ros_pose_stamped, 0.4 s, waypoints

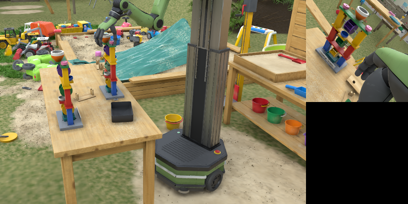R 552 -174 334, 0 0 -100, 100 -8 0, 69, tips 21 4 124, 21 88 126, 4 88 126, -12 89 122. Base. Camera 1552 1246 776, -62 -66 -42, -73 68 1
pose: {position: {x: 0.5524, y: -0.1742, z: 0.3342}, orientation: {x: -0.734, y: -0.679, z: -0.001, w: 0.002}}
gripper: {position: 0.0693}
thumb: {thumb_x: 0.0215, thumb_y: 0.0037, thumb_z: 0.1241}
index: {index_x: 0.0210, index_y: 0.0879, index_z: 0.1255}
middle: {middle_x: 0.0041, middle_y: 0.0881, middle_z: 0.1256}
ring: {ring_x: -0.0124, ring_y: 0.0887, ring_z: 0.1217}
base: {forward: 0.0000, left: 0.0000, turn_left: 0.000}

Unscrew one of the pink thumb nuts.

pose: {position: {x: 0.5300, y: -0.1957, z: 0.3348}, orientation: {x: -0.757, y: -0.653, z: -0.001, w: 0.001}}
gripper: {position: 0.0696}
thumb: {thumb_x: 0.0131, thumb_y: 0.0038, thumb_z: 0.1242}
index: {index_x: 0.0210, index_y: 0.0879, index_z: 0.1257}
middle: {middle_x: 0.0041, middle_y: 0.0879, middle_z: 0.1258}
ring: {ring_x: -0.0124, ring_y: 0.0883, ring_z: 0.1216}
base: {forward: -0.0001, left: 0.0000, turn_left: -0.001}
